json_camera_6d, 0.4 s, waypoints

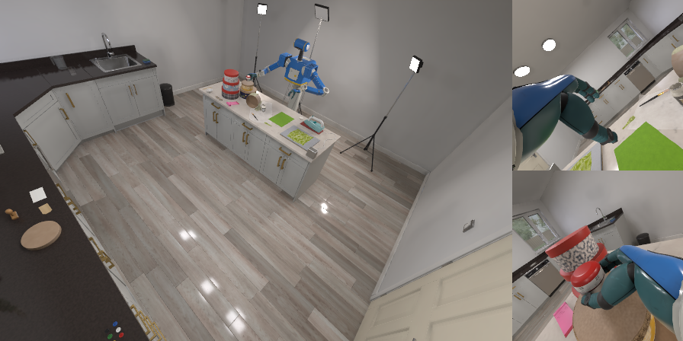R -108 -1291 2996, -53 77 -36, -84 -45 30, 55, tips 15 13 124, 21 82 125, 4 82 125. L 439 -949 2740, -60 77 23, 52 15 84, 79, tips 15 0 125, 21 -94 125, 4 -94 125. Base. Camera 1527, 12 -69 -72
{"right": {"position": [-0.108, -1.291, 2.996], "rotation": [-0.065, -0.464, -0.883, -0.845, -0.446, 0.296], "gripper": 0.055, "thumb": [0.015, 0.013, 0.124], "index": [0.021, 0.082, 0.125], "middle": [0.004, 0.082, 0.125]}, "left": {"position": [0.439, -0.949, 2.740], "rotation": [-0.609, -0.622, 0.493, 0.524, 0.152, 0.838], "gripper": 0.079, "thumb": [0.015, 0.000, 0.125], "index": [0.021, -0.094, 0.125], "middle": [0.004, -0.094, 0.125]}, "base": [0.000, 0.000, 0.000]}

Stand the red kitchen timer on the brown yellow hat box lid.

{"right": {"position": [-0.108, -1.287, 2.999], "rotation": [-0.061, -0.464, -0.884, -0.844, -0.448, 0.294], "gripper": 0.040, "thumb": [0.019, 0.057, 0.110], "index": [0.020, 0.052, 0.119], "middle": [0.004, 0.065, 0.121]}, "left": {"position": [0.439, -0.950, 2.740], "rotation": [-0.608, -0.623, 0.492, 0.523, 0.152, 0.839], "gripper": 0.079, "thumb": [0.015, 0.000, 0.125], "index": [0.021, -0.094, 0.125], "middle": [0.005, -0.094, 0.125]}, "base": [0.000, 0.000, 0.000]}
